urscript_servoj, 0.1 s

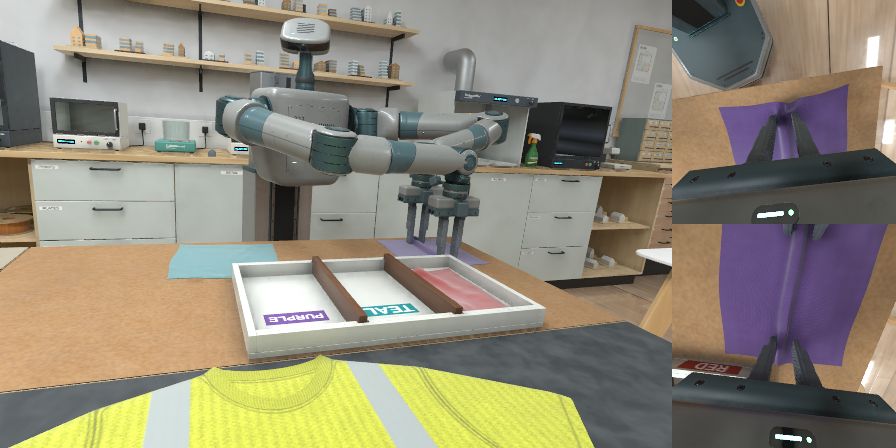R joints 82 -7 -90 75 -98 89 -83, 573 172 13, 0 0 -100, 27 96 0, 29. L joints 97 49 -113 139 79 -75 75, 405 220 13, 0 0 -100, 28 96 0, 29. Torso joints 588. Base. Camera 1292 -681 343, -80 55 -23, 55 83 6
servoj([1.4318, -0.1156, -1.5692, 1.3015, -1.7074, 1.5486, -1.4523]) # right
rq_move(197) # right
servoj([1.6855, 0.8538, -1.9679, 2.4270, 1.3816, -1.3120, 1.3038]) # left
rq_move(197) # left
set_torso([0.588])
set_base([0.000, 0.000, 0.0000])

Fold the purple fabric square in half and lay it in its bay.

servoj([1.4287, -0.1174, -1.5719, 1.3021, -1.7091, 1.5469, -1.4496]) # right
rq_move(217) # right
servoj([1.6825, 0.8567, -1.9696, 2.4303, 1.3771, -1.3110, 1.3050]) # left
rq_move(217) # left
